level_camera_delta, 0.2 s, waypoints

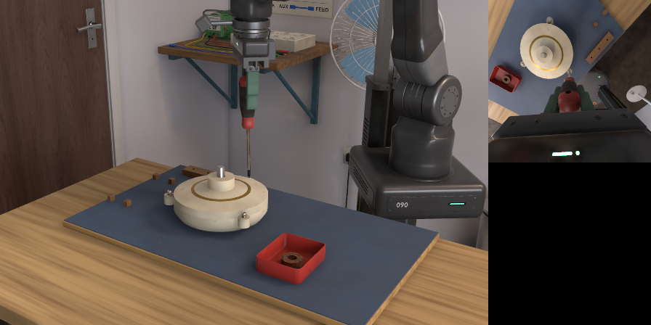R 13 309 1138, 0 100 1, -18 -1 98, 31. Camera 529, 0 36 93, 100 -1 0

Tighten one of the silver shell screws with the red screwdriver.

R500506500500489500490
